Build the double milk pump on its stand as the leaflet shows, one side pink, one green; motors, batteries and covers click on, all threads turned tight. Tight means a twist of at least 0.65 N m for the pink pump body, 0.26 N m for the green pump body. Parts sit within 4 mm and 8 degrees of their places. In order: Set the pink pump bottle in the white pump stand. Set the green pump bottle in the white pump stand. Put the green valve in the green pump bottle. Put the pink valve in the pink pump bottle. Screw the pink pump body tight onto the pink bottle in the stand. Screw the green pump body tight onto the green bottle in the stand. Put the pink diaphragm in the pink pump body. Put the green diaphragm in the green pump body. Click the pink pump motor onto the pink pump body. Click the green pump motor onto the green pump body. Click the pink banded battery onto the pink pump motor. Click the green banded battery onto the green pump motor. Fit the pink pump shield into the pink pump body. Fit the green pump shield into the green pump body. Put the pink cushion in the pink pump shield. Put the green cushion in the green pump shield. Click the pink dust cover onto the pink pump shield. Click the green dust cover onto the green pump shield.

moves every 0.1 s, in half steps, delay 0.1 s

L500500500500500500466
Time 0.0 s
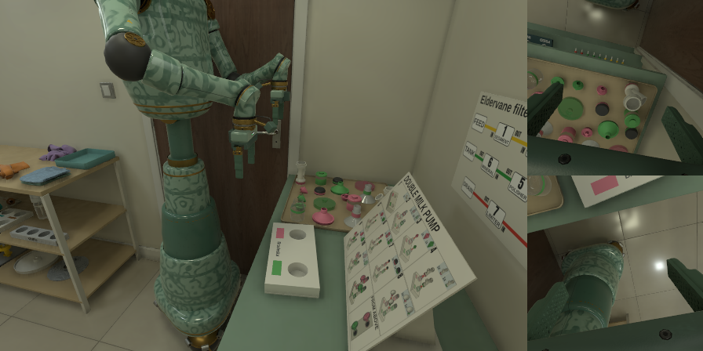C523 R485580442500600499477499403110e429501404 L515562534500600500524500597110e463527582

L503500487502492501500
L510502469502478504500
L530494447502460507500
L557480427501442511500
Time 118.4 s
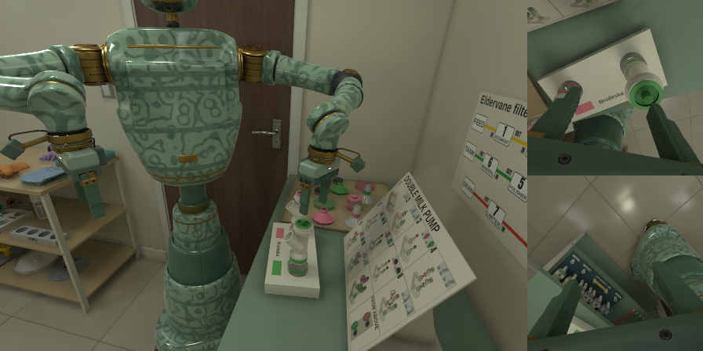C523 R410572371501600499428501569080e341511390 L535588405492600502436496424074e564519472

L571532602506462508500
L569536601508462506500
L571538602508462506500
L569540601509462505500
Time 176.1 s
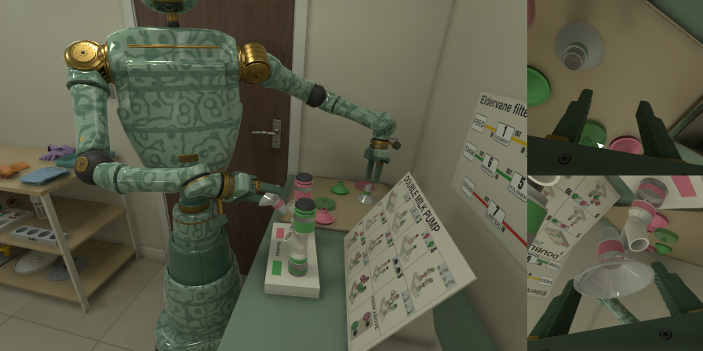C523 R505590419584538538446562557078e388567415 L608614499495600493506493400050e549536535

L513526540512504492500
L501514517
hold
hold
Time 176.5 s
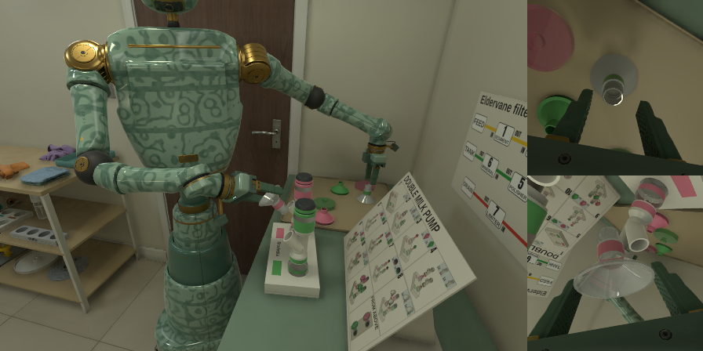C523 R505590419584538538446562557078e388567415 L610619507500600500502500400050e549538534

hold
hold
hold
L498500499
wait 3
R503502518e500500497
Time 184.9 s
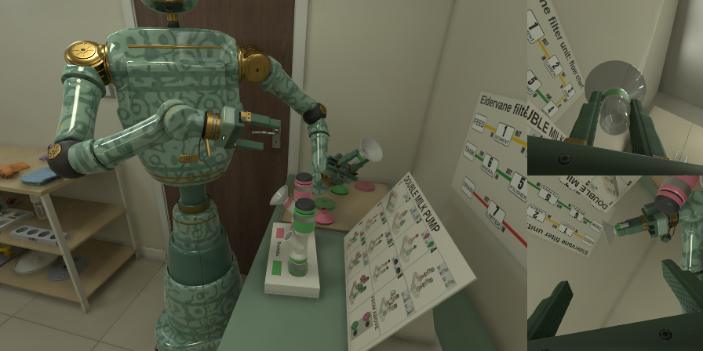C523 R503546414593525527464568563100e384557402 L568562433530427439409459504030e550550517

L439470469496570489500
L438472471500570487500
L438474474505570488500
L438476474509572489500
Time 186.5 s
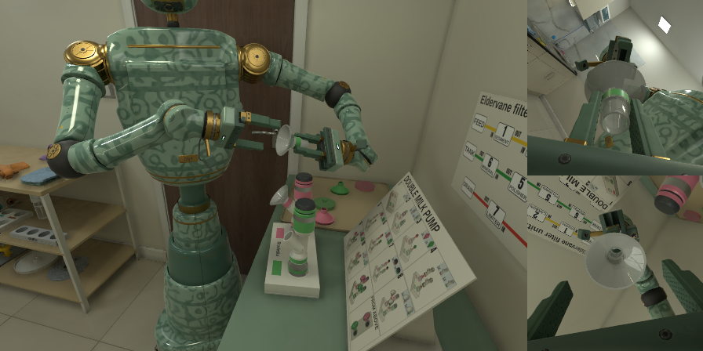C523 R503546413593525527464568563100e384557402 L518550418407474473497432573030e564530497

hold
L499498502
hold
R512504505
R533514510
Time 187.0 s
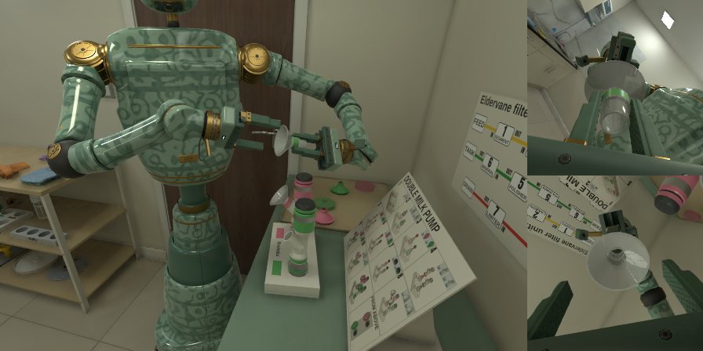C523 R504546414593525527464568563100e385557402 L518550418407475473497432573030e564530497

R545518515497502500500
R544516514
R529510509
hold
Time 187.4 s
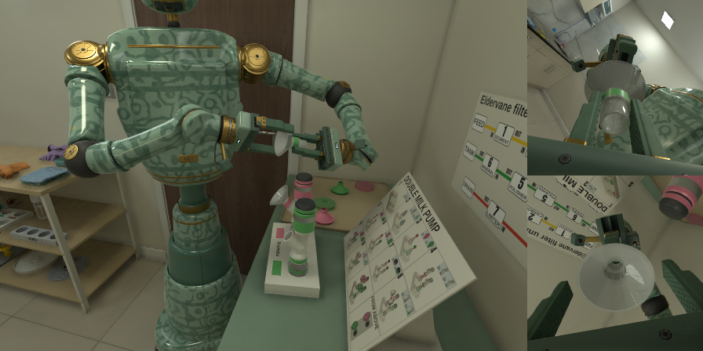C523 R513550416593525526464569563100e393558405 L518550418407475473497432573030e564530497

R500500500
hold
R500500500
R500500500500500500474
hold
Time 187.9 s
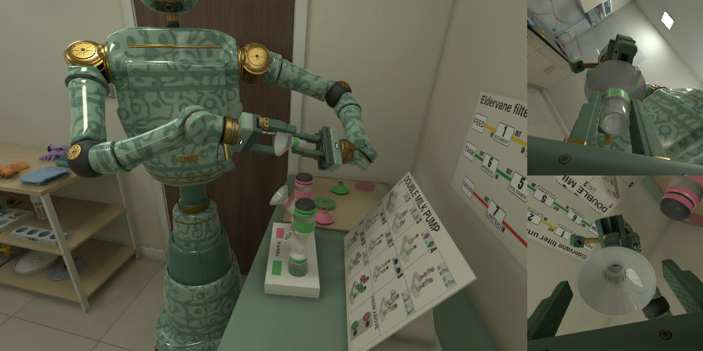C523 R513550416593525526464569563097e393558405 L518550418407475473497432573030e564530497

hold
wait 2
R499498502500500500494
hold
hold
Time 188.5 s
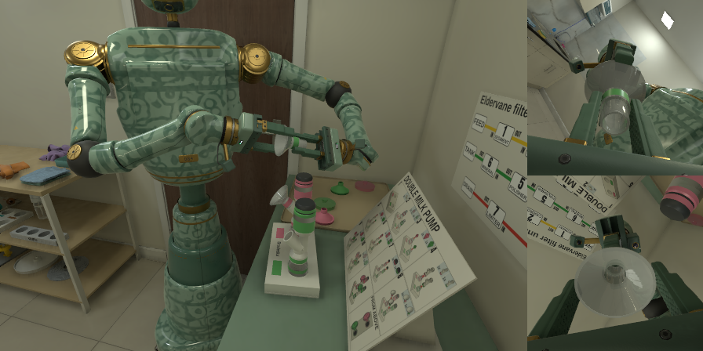C523 R513550416593525526464569563078e393558405 L518550418407475473497432573030e564530497

L500500500500500500516
hold
hold
R500500500
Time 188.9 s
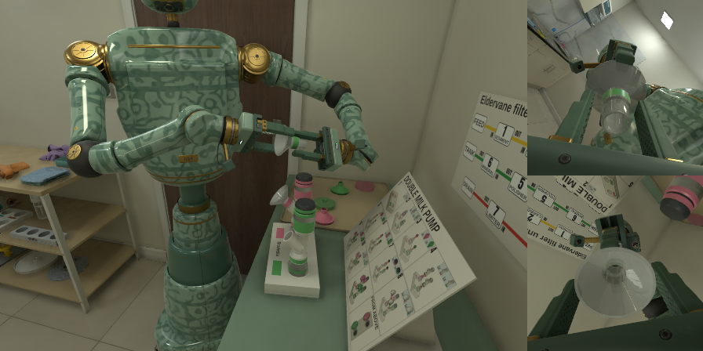C523 R513550416593525526464569563078e393558405 L518550418407475473497432573046e564530497

L505500504
L513504506
L529508509
L548512515
R495506496502500501500 L559514514502492491500
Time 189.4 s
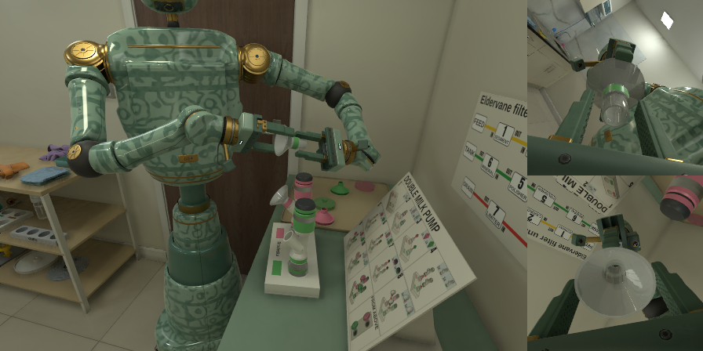C523 R513550416593525526464569563078e393558405 L523551419407475473497432573046e564530498

R491518489503502503500 L562514508504476477500
R483546477502506513500 L563516506507462467500
R475580465502508525500 L563524509511456462500
R469606453499512536500 L561536515514454462500
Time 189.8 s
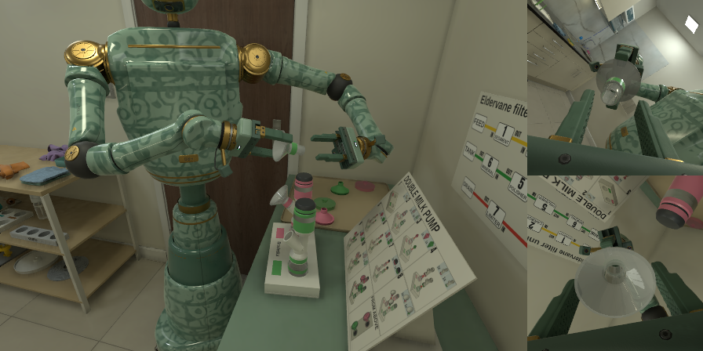C523 R510557413592531524461565565078e390558405 L537555421412492454471431567046e566517506

R467620446495516540500 L560544519517454465500
R469622444492522543500 L557552525522454468500
R470616446491528545500 L552558531526454472500
R477594456490528536500 L547564537531454473500
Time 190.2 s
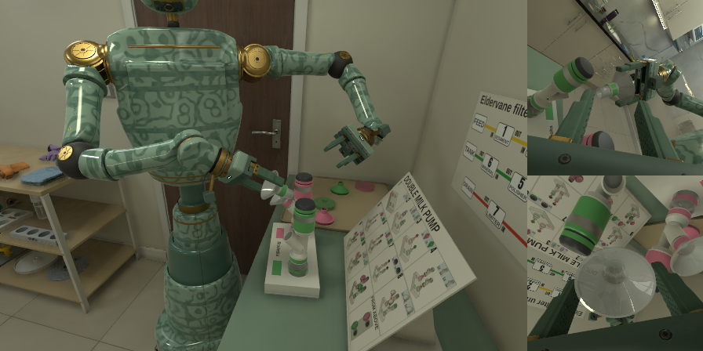C523 R503583401581558511452554569078e388558405 L549565425434521428435435540046e566501514

R485562469492526525500 L540570542536456476500
R491532482494518516500 L532576548544458479500
R497512492 L526578556548460483500
R498502499499502502500 L519578561551462486500
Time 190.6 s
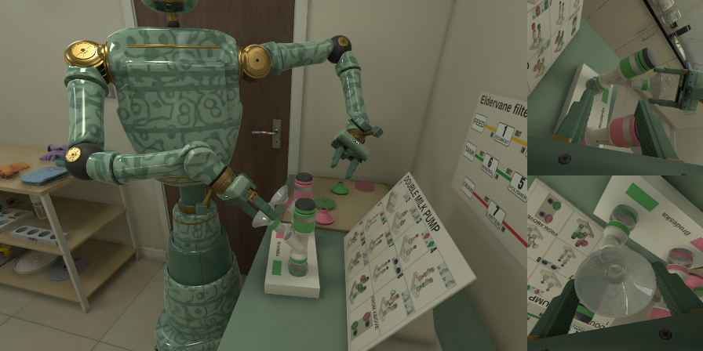C523 R501595395570571495455550574078e391560407 L557581435465551422419442498046e564491516

L511578564553466490500
L503576568556468493500
L497574568558468494500
R500498500 L491572569558466497500
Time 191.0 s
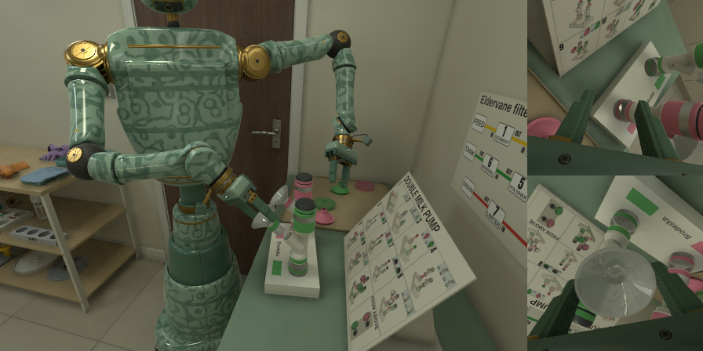C523 R500595395570571495455550574078e391560407 L559598449487580442421456457046e564490516

L487572568558466497500
L487572565558464497500
L488572558555462500500
L491564545547464501500
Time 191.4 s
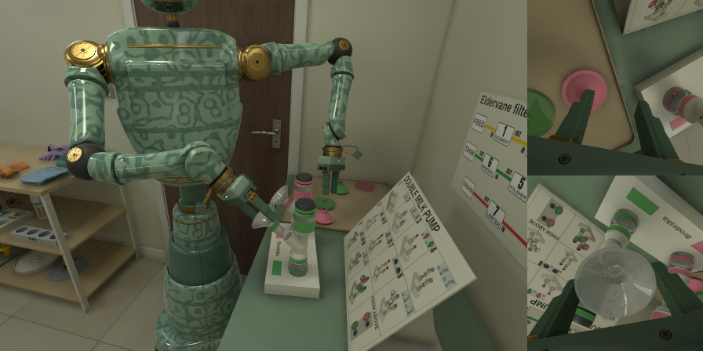C523 R500595395570571495455550574078e391560407 L557614462498598478437482425046e566501513

L496550526534470500500
L501532511521480500500
hold
hold
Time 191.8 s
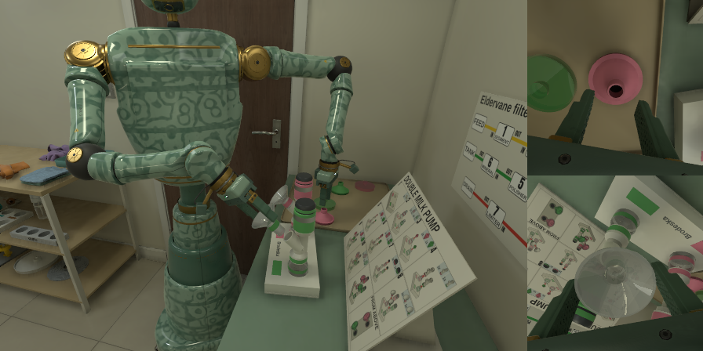C523 R501595395570571495455550574078e391560407 L556623467499600500452500412046e566511512

hold
R505498497501500498500
R511500493
R514502493
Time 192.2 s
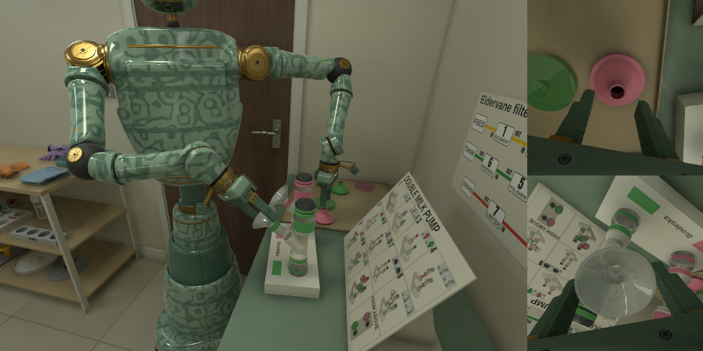C523 R502595394571570495455550574078e392559407 L556623467499600500452500412046e566511512

R514506496
R514508499
R514512499
R514514499
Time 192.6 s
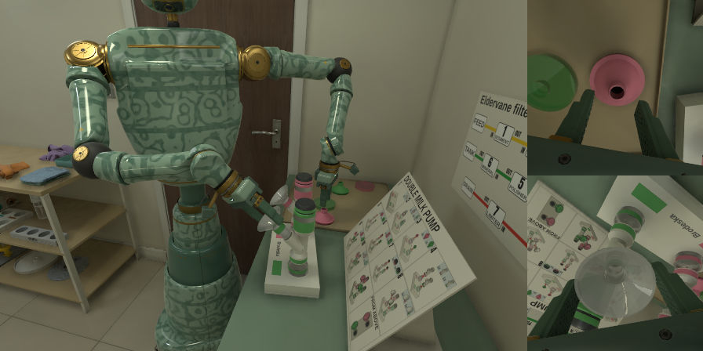C523 R505597394571570495455550574078e395559408 L556623467499600500452500412046e566511512

R513514500
R513512500
R511512499498498499500
R508506499
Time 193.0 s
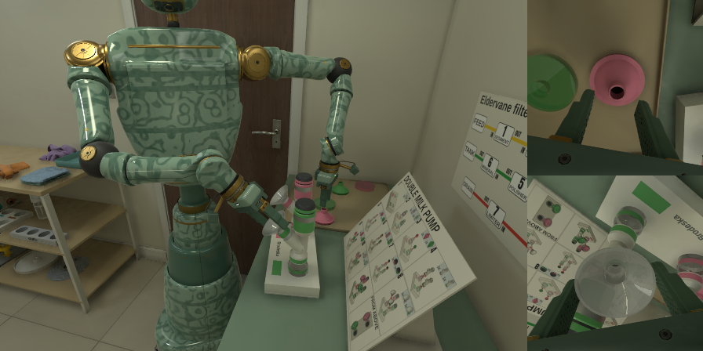C523 R508600393571570496455550574078e398559409 L556623467499600500452500412046e566511512

hold
hold
hold
L498522499498500499492
L497542497
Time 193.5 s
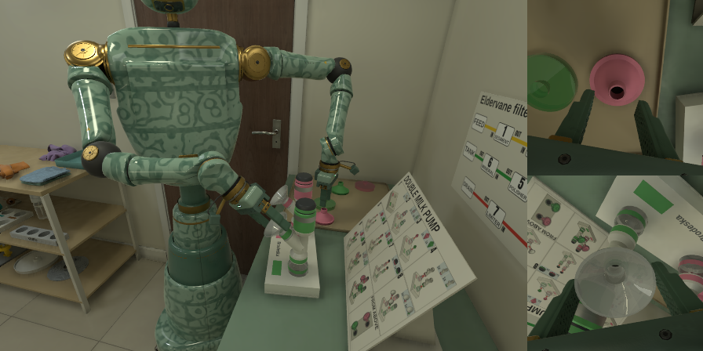C523 R508600393571570496455550574078e398559409 L556623467500600500452500412046e566513512

L497544497
L498534499498500499500
R497500500 L500518500
hold
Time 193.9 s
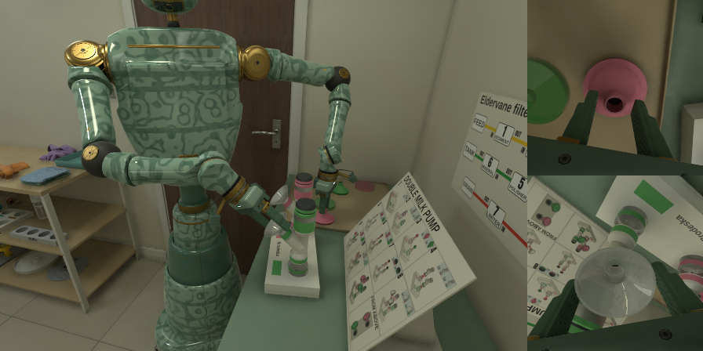C523 R508600393571570496455550574078e398559409 L556632467500600499452499412038e565520511

hold
hold
L500500500
R500500500500500500517 L500500500500500500475
hold
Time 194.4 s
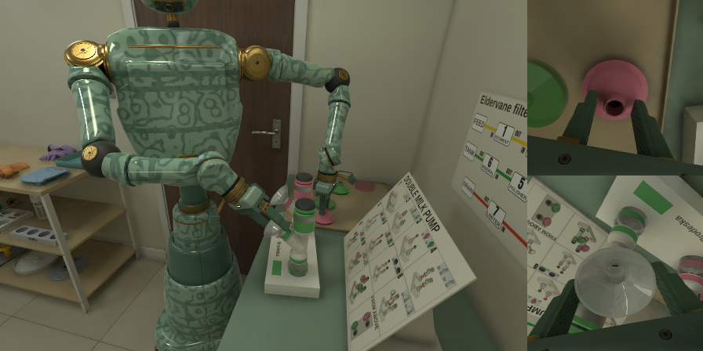C523 R508600393571570496455550574090e398559409 L556632467500600499452499412026e565520511

hold
hold
R496494502
R487486502
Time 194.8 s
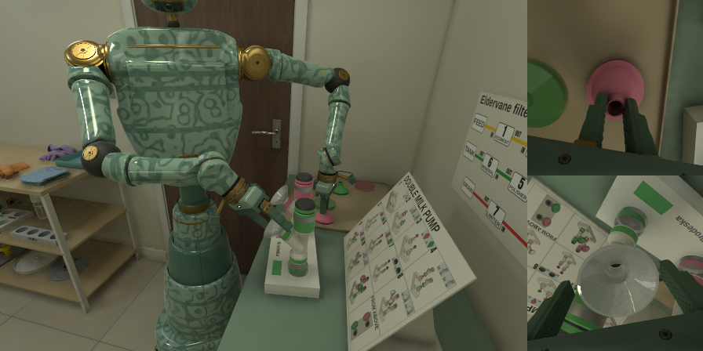C523 R508600393571570496455550574095e398559409 L556632467500600499452499412018e565520511

R479474503511502496500 L499490502
R475460508530506489500 L499478502500500500494
R479446516550508482500 L500464494493512499500
R488438524562508477500 L497452482479536500500
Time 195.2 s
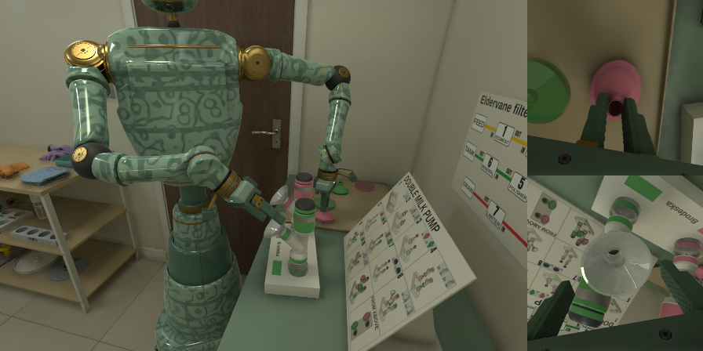C523 R503592395576564507461537584095e391560407 L556628466501600497449498414016e566516511

R497432529569508475500 L502446467466556500500
R502428531572508474500 L508446454460566498500
R505428531570506473500 L511450444457570492500
R507426529570506473500 L512452437455570488500
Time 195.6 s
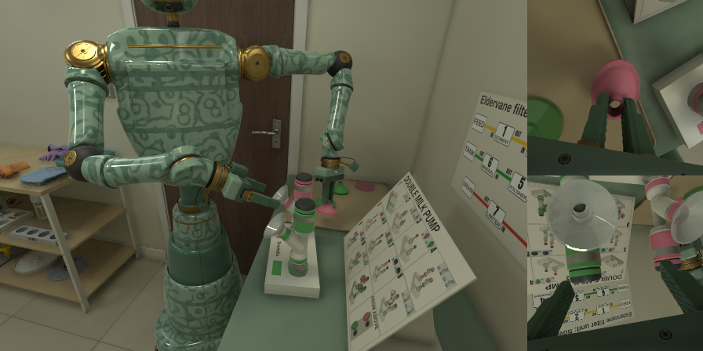C523 R504577402587539529470496595095e388563409 L557617457496595470416481449016e566504513

R508424531572506474500 L510452435455568485500
R509424529572506474500 L511452438453568481500
R510426525570506473500 L508452438451566477500
R513426522570506476500 L505450439448564474500
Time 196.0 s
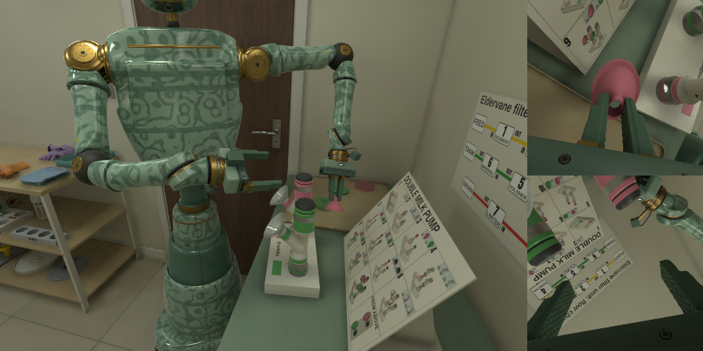C523 R505561407593504536470454583095e389568416 L559606444488582444401487503016e566499512

R515438516561506481500 L501448440448560472500
R518456510543504487500 L497446445448558469500
R515476505523504491500 L493444447446556467500
R507490501510502495500 L487442450443554465500
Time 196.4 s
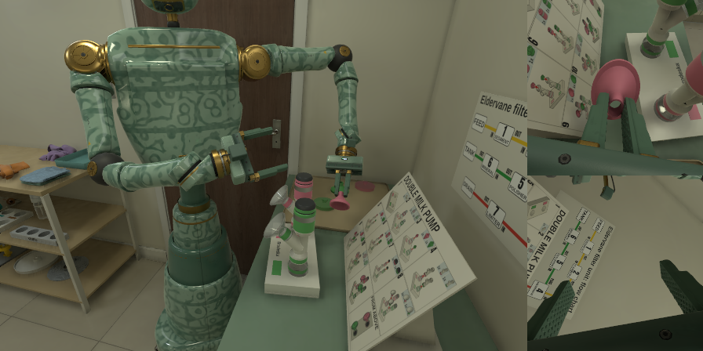C523 R509551410594482530466432565095e393571423 L559595432475560424413520544016e566502514

L481438455442550464500
L476436461440546459500
L470436467438542458500
L465436473437540457500
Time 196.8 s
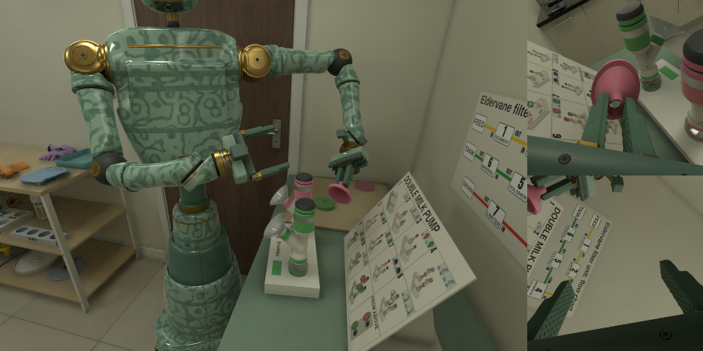C523 R509551410594481530466431564095e393572423 L554581423461534414443564551016e566505513

L461434478435536456500
L457434482433532456500
L452436488431530454500
L450438494430526453500
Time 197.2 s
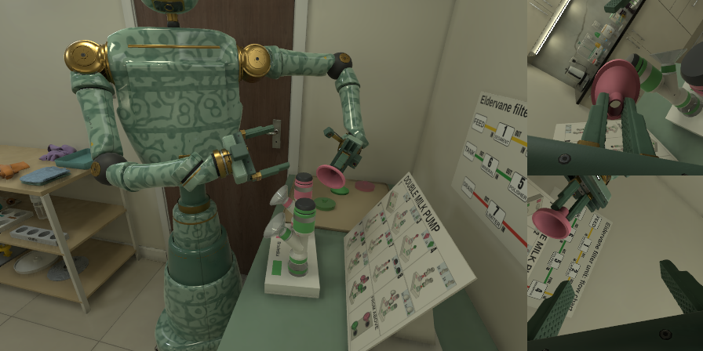C523 R509551410594481530466432564095e393572423 L545567419447507416482596520016e566508512

L447440497427522453500
L445444500425518452500
L441448502425514452500
L438454502427510453500
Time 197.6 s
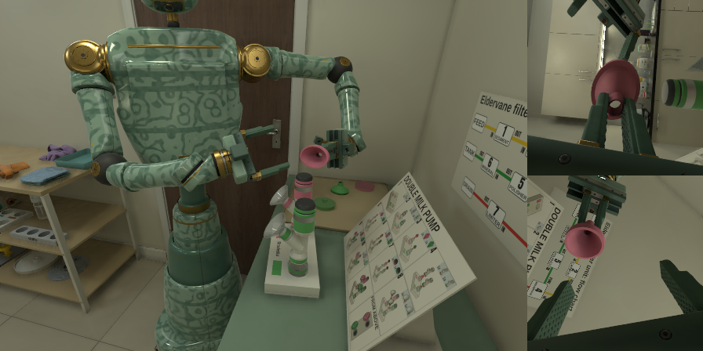C523 R509551410594481530466432564095e393572423 L533555419435485426517593467016e566511511

L445468500436506461500
L460484495452504473500
L478494495475502484500
L491498498491500492500
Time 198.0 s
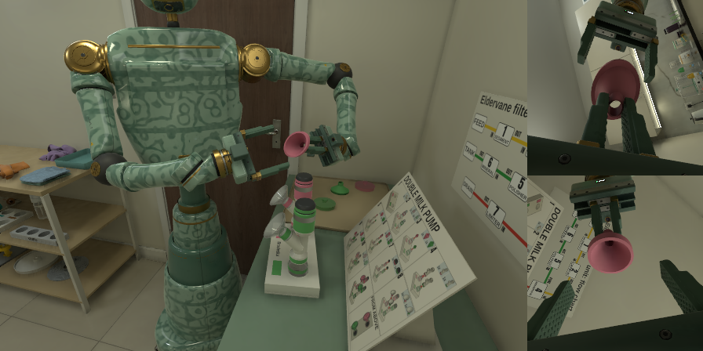C523 R509551410594481530466432564095e393572423 L525551418428475435533570436016e566516508

L497500500
hold
hold
hold
R521498510502500501488
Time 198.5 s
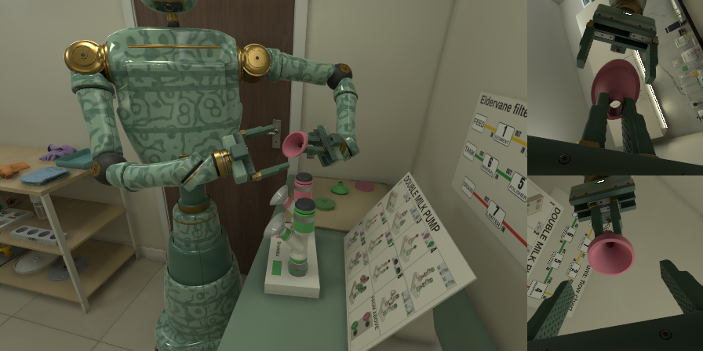C523 R509551410594481530466432564095e393572423 L524551418428475435534569436016e566516508

R541496519502502501500
R548496520
R540496515
R519496508
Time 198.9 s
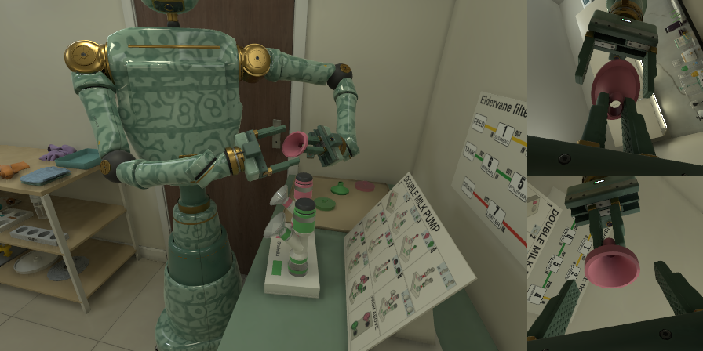C523 R518550413594482529466431564083e401570425 L524551418428475435534569436016e566516508

R503498503503500500500
hold
R500500500500500500500
hold
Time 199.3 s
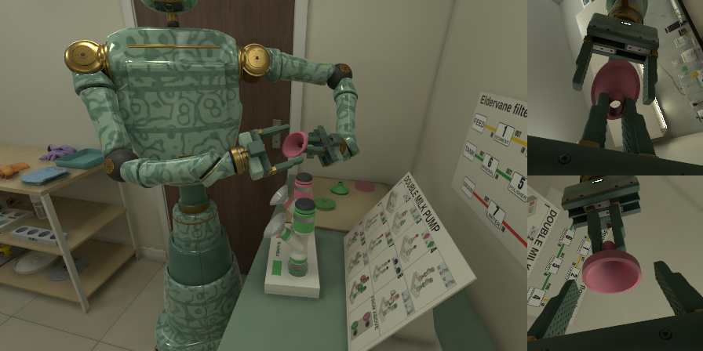C523 R519550413594481529466430563083e401570425 L524551418428476435534569436016e566516508

R500500500500500500469
hold
hold
R499498502
